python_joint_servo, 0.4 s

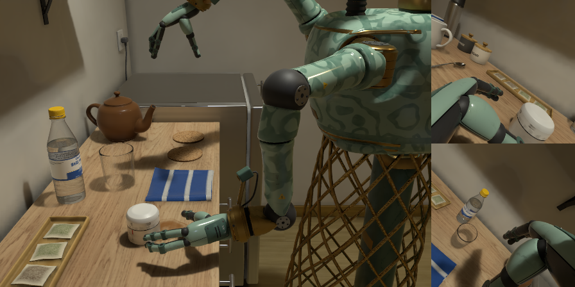R joints 144 -4 52 71 123 61 -120, 460 20 304, 0 0 -100, 100 0 0, 81, tips 13 -10 103, 18 89 104, 3 90 105. L joints 94 37 -6 96 -34 82 82, 454 331 48, 79 -54 -28, -56 -83 0, 81, tips 13 10 103, 18 -89 104, 3 -89 105. Torso joints 672. Camera 357 927 459, 1 -92 -39, -100 -1 -1
right.servo_j([2.520, -0.068, 0.902, 1.240, 2.146, 1.070, -2.089])
right.gripper.move(0.081)
right.move_thumb(0.013, -0.010, 0.103)
right.move_index(0.018, 0.089, 0.104)
right.move_middle(0.003, 0.090, 0.105)
left.servo_j([1.633, 0.653, -0.104, 1.671, -0.598, 1.432, 1.426])
left.gripper.move(0.081)
left.move_thumb(0.013, 0.010, 0.103)
left.move_index(0.018, -0.089, 0.104)
left.move_middle(0.003, -0.089, 0.105)
torso.move(0.672)

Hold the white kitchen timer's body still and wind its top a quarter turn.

right.servo_j([2.519, -0.069, 0.902, 1.239, 2.146, 1.070, -2.089])
left.servo_j([1.612, 0.645, -0.087, 1.653, -0.588, 1.426, 1.425])
